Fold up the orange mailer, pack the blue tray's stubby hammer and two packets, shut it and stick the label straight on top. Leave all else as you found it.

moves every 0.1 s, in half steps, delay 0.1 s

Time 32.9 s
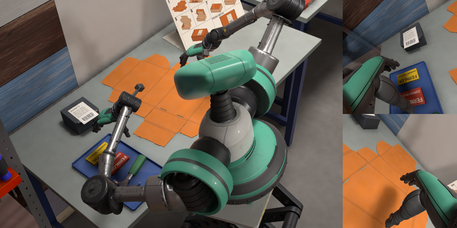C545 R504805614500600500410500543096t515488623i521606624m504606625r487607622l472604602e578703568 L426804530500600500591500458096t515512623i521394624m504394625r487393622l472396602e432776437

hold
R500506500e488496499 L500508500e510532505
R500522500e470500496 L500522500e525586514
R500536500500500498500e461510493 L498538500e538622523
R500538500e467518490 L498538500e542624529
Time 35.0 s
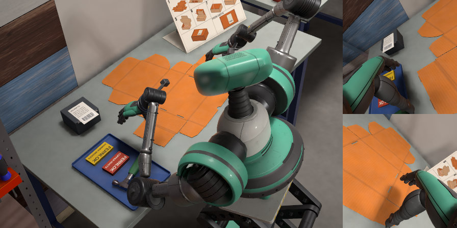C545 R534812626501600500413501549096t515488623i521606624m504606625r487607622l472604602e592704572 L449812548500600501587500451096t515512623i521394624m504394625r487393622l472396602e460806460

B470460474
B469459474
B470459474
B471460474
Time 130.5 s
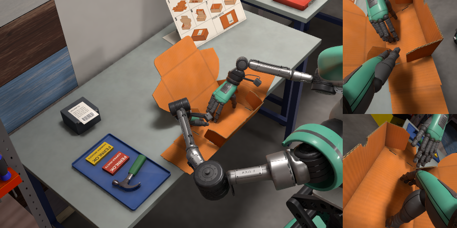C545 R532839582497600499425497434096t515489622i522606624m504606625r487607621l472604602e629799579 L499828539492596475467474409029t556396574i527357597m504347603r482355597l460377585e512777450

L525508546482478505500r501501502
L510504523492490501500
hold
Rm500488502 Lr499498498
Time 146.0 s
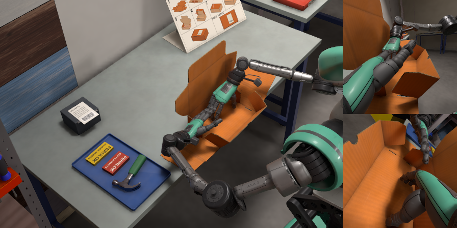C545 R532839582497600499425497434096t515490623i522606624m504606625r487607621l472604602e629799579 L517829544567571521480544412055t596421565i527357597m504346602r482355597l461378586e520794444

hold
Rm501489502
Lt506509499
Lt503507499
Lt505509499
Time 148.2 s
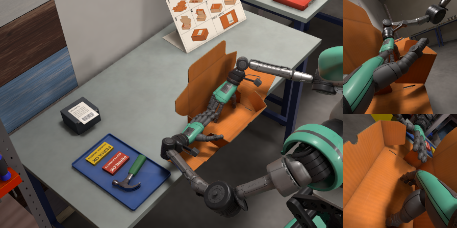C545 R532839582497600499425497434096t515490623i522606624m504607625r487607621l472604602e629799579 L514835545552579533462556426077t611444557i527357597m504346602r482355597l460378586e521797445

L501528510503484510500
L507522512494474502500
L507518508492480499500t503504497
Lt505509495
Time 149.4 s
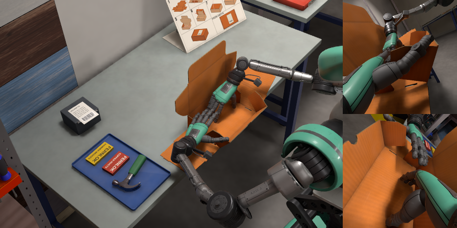C545 R532839582497600499425497434096t515490623i522606624m504606625r487607621l472604602e629799579 L514837548534582545470555422086t617452549i527357597m504346602r482355597l459378586e523797435

Rm501488502 L504516506490486495500t502501494
L502516504494494494500t502503494
Lt502503493
Lt501504498
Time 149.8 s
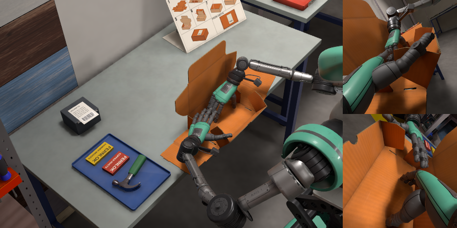C545 R532839582497600499425497434096t515490623i522606624m504606625r487607621l472604602e629799579 L515837549530584546479553418087t618453544i527357597m504346602r482355597l459378585e523796432

Lt500505504
Lt500505507
Lt500504504
Lt501499495
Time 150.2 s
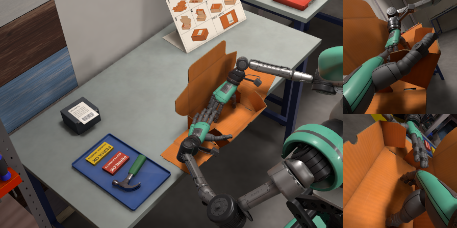C545 R532839582497600499425497434096t515489623i522606624m504606625r487607621l472604602e629799579 L515837549530584546479553418092t619458544i527357597m504346602r482355597l459378586e523796432

L498518502498498496500t500497495
L498522504500498500500t500497495
L496524504502496502500t500502501
L498522504500498500500t501505502
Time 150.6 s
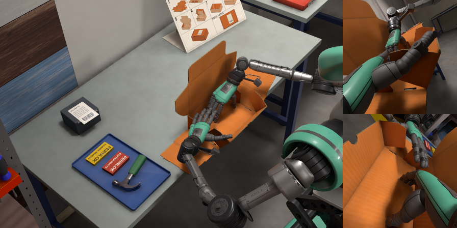C545 R532839582497600499425497434096t515489623i522606624m504606625r487607621l472604602e629799579 L515837549529584547479553418090t620457539i527357597m504346602r482355597l459378586e523796432

Lt501504501
Rt500503500 Lt500499497
Lt500497497
Lt494483507l502499500
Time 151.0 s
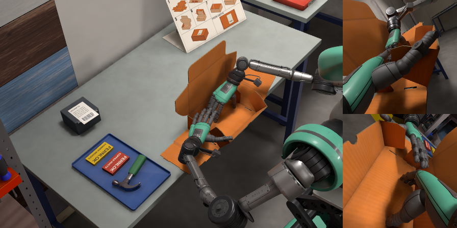C545 R532839582497600499425497434096t515489623i522606624m504606625r487607621l472604602e629799579 L515838550526583549478554419093t621460538i527357597m504346602r482355597l459378585e523797431

Lt480466522
Rm501489503 Lt447445534
Lt421447533l501502502
Rt500503501 Lt433465524
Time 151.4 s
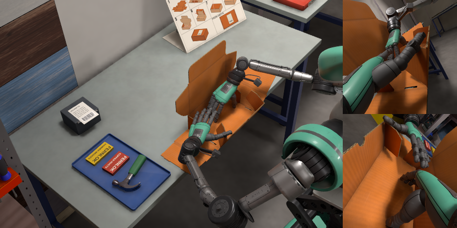C545 R532839582497600499425497434096t515490622i522606624m504605625r487607621l472604602e629799579 L515837549527583549478555419062t605428553i527357597m504346602r482355597l460374581e523797431

Lt461486510
Lt485497502l499503504
Lt498499500l498504504
Rm501491502 Lt509501497l498504504
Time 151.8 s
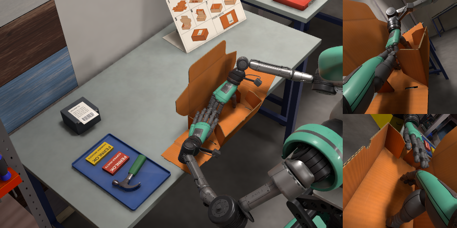C545 R532838582497600499425497434096t515490623i522606624m504605626r487607621l472604602e629799579 L515837550526583549478555419028t541394578i527357597m504346602r482355597l462374582e523797432

Lt508500497l498504504
Lt511502497l498505504
Rm501492501 Lt508502498l499505504
Rt501502500 Ll499504503
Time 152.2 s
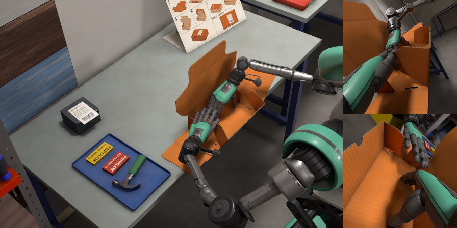C545 R532838582497600499425497434096t515490623i522606624m504605626r487607621l472604602e629799579 L515837550526583549478555419028t549395576i527357597m504346602r482355597l460376584e523797431

Lt504501499l499504503
Rt501503501 Lt501499499l498502501
Rm500492502 Lt501500499l499503501
Lt501500500l498501499
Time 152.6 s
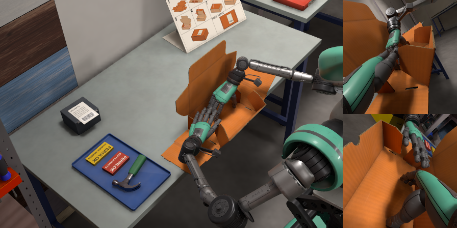C545 R533839582497600499425497434096t515490622i522606624m504606625r487607621l472604602e629799579 L515837550525583549477555419030t555396574i527357597m504346602r482355597l460377585e523797431

Ll499501499
Rm500493502 Ll499501499
Rt501503500
Lt501501501
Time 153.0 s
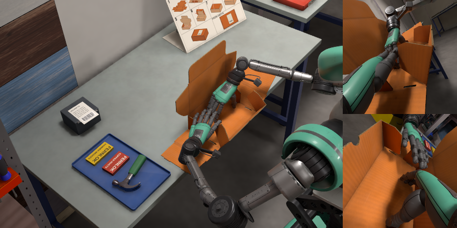C545 R532839582497600499425497434096t515490623i522606624m504605625r487607621l472604602e629799579 L515839549526583548478554419029t556396574i527357597m504346602r482355597l459376582e524797431

Rm500494502 Ll499502502
Rm500494503 Ll499502503
hold
Ll500502504
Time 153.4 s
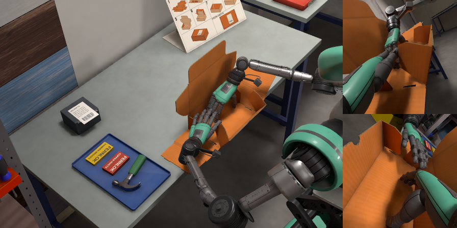C545 R533839582497600499425497434096t515490622i522606624m504606625r487607621l472604602e629799579 L515839549527583548478554419030t556396575i527357597m504346602r482355597l460377582e524797432

hold
Rt502502501
Ll499502504
Lt500500499
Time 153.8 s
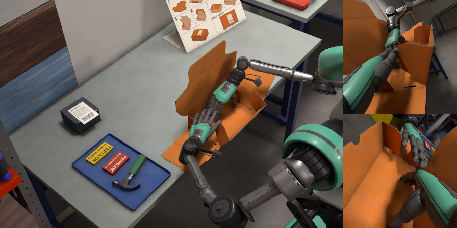C545 R533838582497600499425497434096t515490622i522606624m504606626r487607621l472604602e629799579 L515838550526583549478554419030t556396575i527357597m504346602r482355597l460377583e524797431

Rm500494501
hold
Lt499500500l500505506
Lt502500500
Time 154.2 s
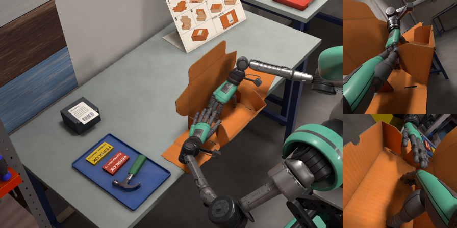C545 R532839582497600499425497433096t515490623i522606624m504605625r487607621l472604602e629799579 L515838550526583549478554419030t555396574i527357597m504346602r482355597l460375583e523797431

Rt500513503i499490501m500493500r500495500l500497502 L498512498491502489500t500500501l500505506
Rt500518502i499485501m500489500r500489500l500492504 L500506494486508477500l500505506
Rt500519502i500485501m500487501r500488500l500491505 L501498492482512467500t499500500
Rt500517501i500487500m500485501r500488500l500492504 L501496490479514463500
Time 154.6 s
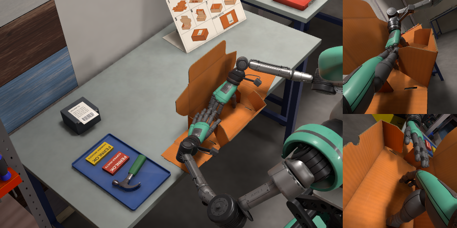C545 R533839582498600500425498434094t514492623i521596625m504604624r488599621l472599605e629799579 L515836548534583544479553418030t556396575i527357597m504346602r482355597l461377585e523796432

Rt501516501i500487501m500486501r500488500l500494503 L501494490477514462500e487490535
Rt501515501i500493501m500486501r500489500l500491502 L501494490477514462500l498504504
R504512506500496496500t501508501i500493501m500487501r500495500l500491502 L499496490477514464500
R511480507502488494500t501507500m500488500r500497500l500495501 L501498492479514465500l497503503
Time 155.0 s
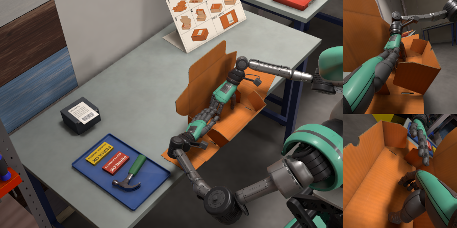C545 R533838582499600500425499433073t514502624i521589625m503592625r488585621l472589609e628798579 L517831545555578530481547414030t555396574i527357597m504346602r482355597l462378587e520794438

R515440507502486496500t501506500i500496500m501495500l500498500 L501500492482510469500l496503502
R514404499500490500500t500504500i500497500m501496500 L502506494484506477500l495503502
R517396491496500502500t500506500i500497499r500499500 L504512496487504485500
R519400485494506504500t501521498i500489499m500493499 Ll495503503
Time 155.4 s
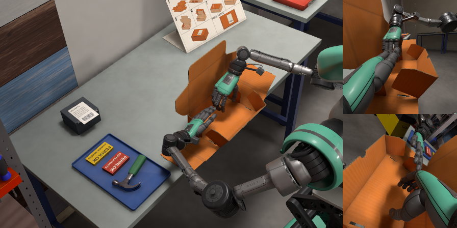C545 R536824582500600500431500428059t515510624i521583626m504584625r488584621l472585609e628795582 L517829544567571521481543412030t555396574i527357597m504346602r482355597l462378586e519794443

R524418476494512506500t500503500i500499500m500499500 Ll495504504
R535446459493520509500t500496500i500503500e553518514
R546474445489526513500e575538509 L502516498l495503504
R555492434487530515500 L502516498
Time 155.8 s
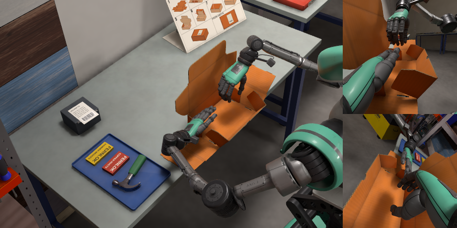C545 R542809575493600496423492437052t515515624i521581625m504582625r488583621l472585609e635795585 L518828544568571520481543412030t555396574i527357597m504346602r482355597l461378586e519794444

R557502428487530515500 Ll496503503
R557504426487530517500
R551512430489530519500
R541526435489530519500 Ll496503503
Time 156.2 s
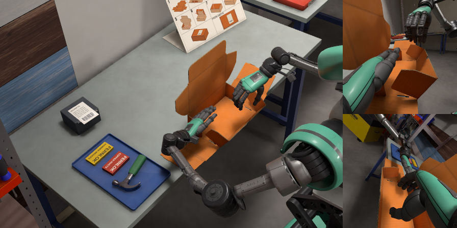C545 R554809559479597491413477456056t515512624i521583625m504582625r488583621l472585609e655805584 L517828544567571520481543412030t555396574i527357597m504346602r482355597l460377585e519794443

R528542442489530521500
R516560449492528523500
R509572453494526525500 Ll496503503
R507576455494526527500
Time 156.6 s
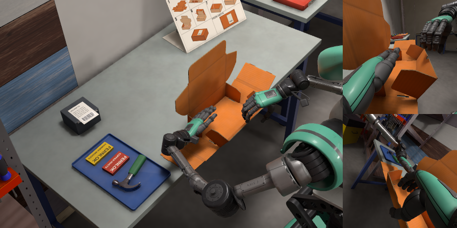C545 R559818547462592491411461477056t515511624i521583625m504582625r488583621l472585609e673814574 L518828544567571520481543412030t555396574i527357597m504346602r482355597l460376584e519794444

R507576455496526526500
R507576455496526526500 Ll497504504
R506564466495522520500
R503536482499512510500 Ll497504504
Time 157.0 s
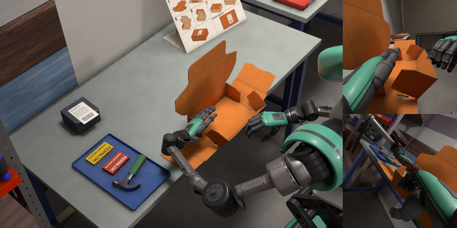C545 R560833537443582497418443495056t515511624i521583625m504582625r488583621l473587609e688822552 L517828544567571520481543412030t555396574i527357597m504346602r482355597l459376584e519794444

Ll498506505
Rl499497501 Ll498506506
hold
Ll498505505
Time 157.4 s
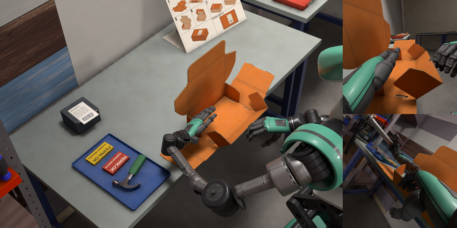C545 R561835536440580499420440498056t515511624i521583625m504582625r488583621l473586609e692824543 L517828544568571520481543412030t555396574i527357597m504346602r482355597l459378585e519794444

R490508507l499497501 Ll499506505
R473504514498500496500 Ll499505505
R457502521 Ll499504505
R456496525l498498500 Ll499503504
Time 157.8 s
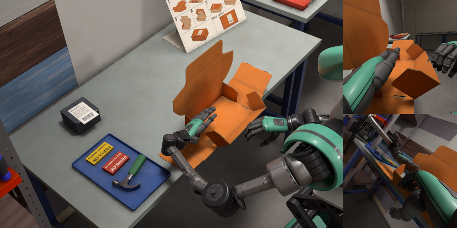C545 R558835537440580499420440498056t515511624i521583625m504582625r488583621l473584610e690824544 L517829544568571520482542411030t555396574i527357597m504346602r482355597l460380587e519794444

R462492525
R468488524 Ll499501501
R474484522l500501500
R477488520l500502500 Ll500499500
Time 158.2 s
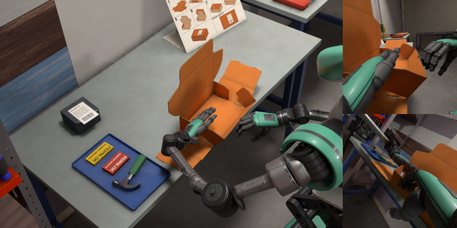C545 R550833542441581498419441498056t515511624i521583625m504582625r488583621l472583610e681826548 L518830544568571519482542411030t555396574i527357597m504346602r482355597l459382590e519794444

R481490517 Ll500499499
R489496511l500502499
Ll500499498
R498500500
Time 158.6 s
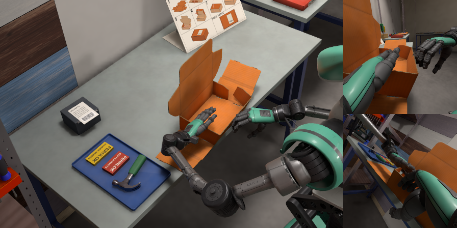C545 R547831545441581498419441498056t515511624i521583625m504582625r488583621l472584609e677826551 L518829544569570519482541411030t555396574i527357597m504346602r482355597l461381590e519794444

Rl500501500 Ll499496496
Ll499497496
Ll499497496
R508500497500496500500t500494500i500506500m500506500r500506500l500508499 L496490498l499498496
R520502495500488500500t500488500i500511500m500512500r500512500l500512497 L488464495l499498496
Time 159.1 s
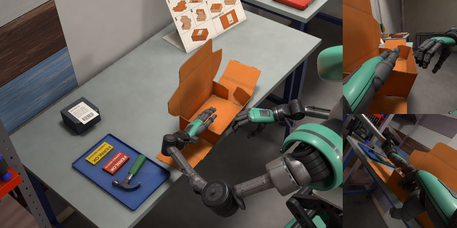C545 R547831545441581498419441498057t515511624i521583625m504582625r488583621l472585609e677826551 L518829544569570518482541411030t555396574i527357597m504346602r482355597l461379587e519794444

R522492500502480496500t500484500i500514500m500516500r500514500l500513495 L479448493l499498496
R519478513503476490500t500482499i500517499m500517500r500514500l500510495 L479450493
R510460529505476484500t500487499i500513499m500513500r500513500l499509495 L482468495l500498498
R501446542506474475500l499507497e461440597 L482484497
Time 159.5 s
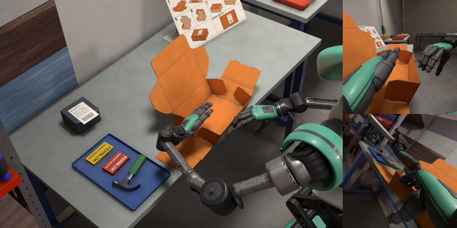C545 R552828546446584492417445486095t515492624i521601625m504601625r488600622l473598605e679820563 L514820542570570518482541410030t555396574i527357597m504346602r482355597l460378587e518791443

R496436552508472471500l499505497 L482492497l500498498
R496430554508472471500 L482492497l500498498
R490436557508472471500 L486494497
R478446558508472473500 L488494497
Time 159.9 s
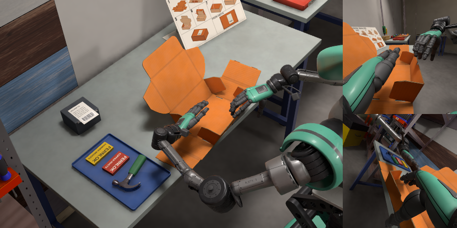C545 R552815557465593489413464467096t515488623i521606624m504606625r488606622l472604602e669807582 L510818542570569518482541410030t555396574i527357597m504346602r482355597l460376585e517790445

R456464561510472475500l500499501 L492496499
R435482565512472477500 L496498500
R421492568513470479500l500500501 Ll499499499
R415498570513470481500l500501500
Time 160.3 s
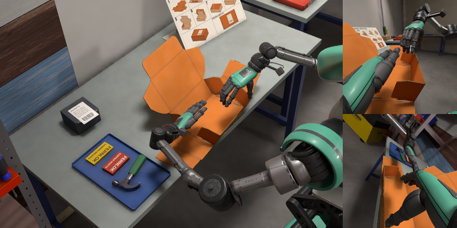C545 R542809571485598491417482447096t515488623i521606624m504606625r488606622l472604603e649796589 L509817542570569518482540410030t555396574i527357597m504346602r482355597l460376585e517789445

R422514564513474483500
R437538551511478487500
R458570533509486491500
R477596520508492495500
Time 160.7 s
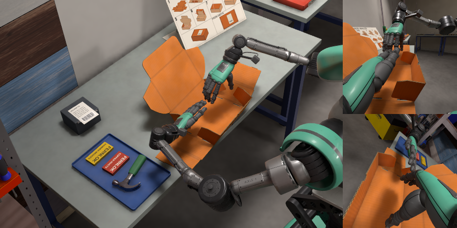C545 R528813583498600496428496431096t515488623i521606624m504606625r488606622l472604602e624784585 L509818542570569518482540410030t555396574i527357597m504346602r482355597l460376584e517789445

R487606511
R490602507502498498500
R494586504
R498572502502500500500
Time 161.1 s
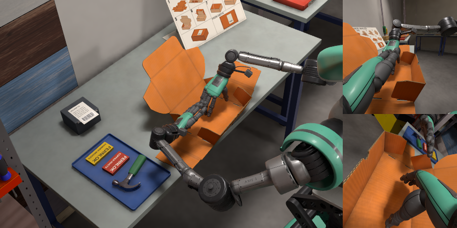C545 R525834585501600499430500429096t515488623i521606624m504606625r488606622l472605602e618787579 L509817542570569517482540410030t555396574i527357597m504346602r482355597l460376584e517789445

R506546500502504502500
R522532498502506498500 L500500500
R530530500502508494500
R532530500502510494500t503500500m500497502
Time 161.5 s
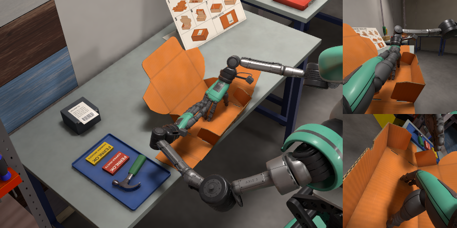C545 R526839585498600499428498430096t512488623i521606624m504609624r488606622l472605602e619790578 L509817541570569518482541410030t555396574i527357597m504346602r482355597l460376584e517789446

R534530500502512494500m500496502
R536530499502512494500t505499500m500495503
R536530501500510494500t506499500e543518515
R536530501499510492500t507499500m500494503
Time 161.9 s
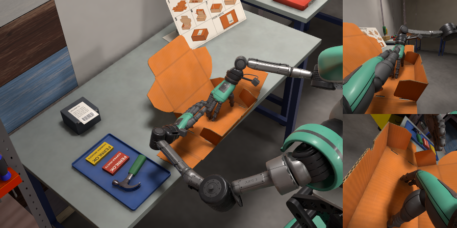C545 R531839584497600500423498436096t512488623i521606624m504609624r488606622l472605602e628795581 L509817541570569518482541410030t555396574i527357597m504346602r482355597l460376584e517789446

R536530499499512492500t507499500m500493503
R536530497499512492500t507499500
R528530500m500492503
R518530501501504492500t506499500
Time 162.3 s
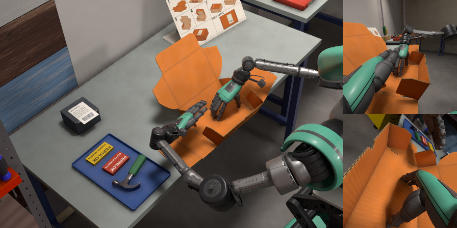C545 R537839583497600499419497441096t515488623i521606624m504609625r488606622l472605602e636797584 L509817541570569518482541410030t555396574i527357597m504346602r482355597l460376584e517789446

Rm500491503
Rt505500500
hold
Rt505501500m500490502
Rt504502500
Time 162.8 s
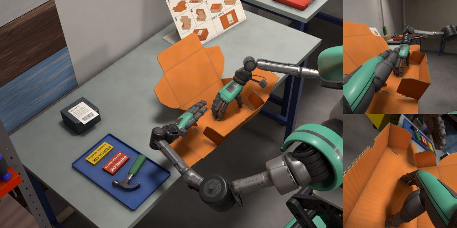C545 R538839583497600499419497441096t516488623i521606624m504609625r488606622l472605602e638798585 L509817541570569518482541410030t555396574i527357597m504346602r482355597l460376584e517789445

R508530503501502492500t504503500m500489502 L498500502
Rt505504501
Rt506504501
Rm500488503
Rm500487503
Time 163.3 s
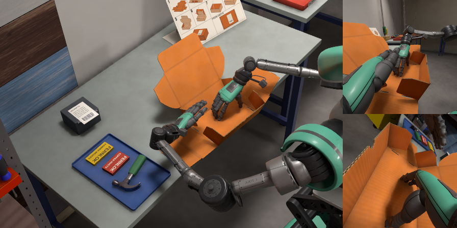C545 R538839583497600500419497441096t516488622i521606624m504609625r488606622l472605602e638798585 L509817541570569518482541410030t555396574i527357597m504346602r482355597l460376584e517789445

Rt504504501
Rt503504501m499486503
Rt502504501
Rm499485503 L497502512
L487502545498500506500e495490546
Rt502504500m500484503 L478504578499502510500e496484586
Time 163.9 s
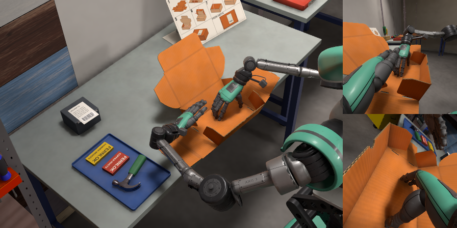C545 R538839583497600499419497441096t517488622i521606624m504609625r488606622l472605602e638798585 L509817543570570518482540410030t555396574i527357597m504346602r482355597l460376584e517789446

Rm500484503 L476508590497502514500
Rt501504501m500483503 L484520579497500514500
Rt501504501 L499538542501496514500
Rm500482503 L514554505503496510500
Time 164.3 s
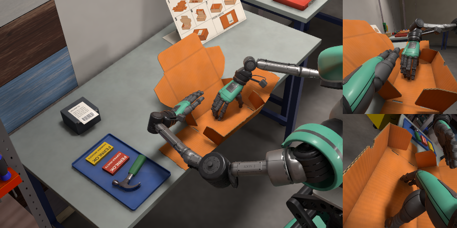C545 R538839583497600499419497441096t517487622i521606624m504609625r488606622l472605602e638798585 L505820559563576516478538410030t555396574i527357597m504346602r482355597l460376584e517786465

Rt500505501 L519546483
Rm500482503 L519526479500500500500
L520512476500504496500
L524510474499506492500l500501501
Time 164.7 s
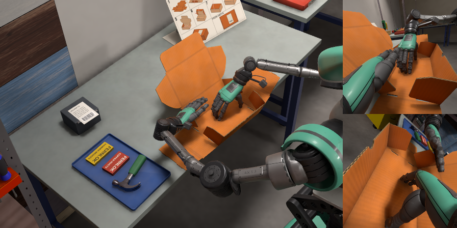C545 R538839583497600499419497442096t516488622i521606624m504607625r488606622l472605602e638798585 L509827556560578518478538410030t555396574i527357597m504346602r482355597l460375583e518790460

Rt500504501m499482502 L524514472497506488500
L522518472497506486500e501508480
L518522475495506488500l499502502
R504522504 L517526481495506488500l499503504
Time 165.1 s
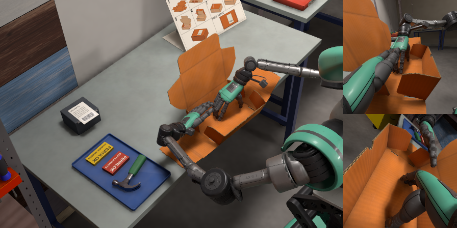C545 R538839583497600499419497442096t516487622i521606624m503605625r488606622l472605602e638798585 L514828550565574516476540412030t555396574i527357597m504346602r482355597l461375582e519792454

R500482504501502492500m501486503 L509522489l498504504
R500438502 Ll497505505
R508400497500498498500t499499501m501500501
R526394494500494502500t499497500m500512498 Ll496504504
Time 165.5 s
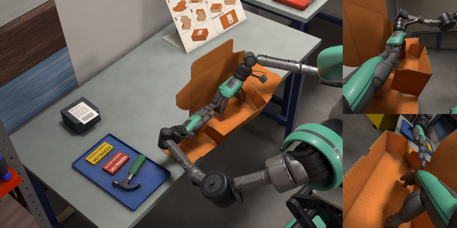C545 R538830583499600499418499442092t517491623i521606624m504591628r488606622l472605602e637796586 L516829548567573515475541413030t555396574i527357597m504346602r482355597l463377584e519793452

R538408497500490504500t499497500m500514498 Ll496504504
R546428503505488508500m500510498 Ll496504504
R559458516511488515500m500505499 Ll496504504
R572484529518486523500e596502519 Ll496504504
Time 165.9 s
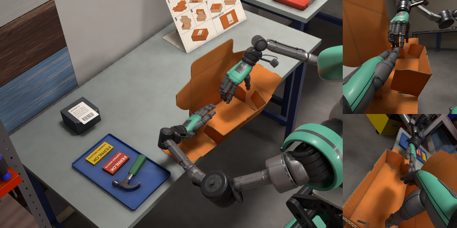C545 R547812583493600502423496436096t515488623i521606624m504605626r488606622l472605602e643791590 L516829548567573515475541413030t555396574i527357597m504346602r482355597l461378585e519793452

R579498534522486526500 Ll496504504
R570502531522488524500
R541504517513492513500
R513504507
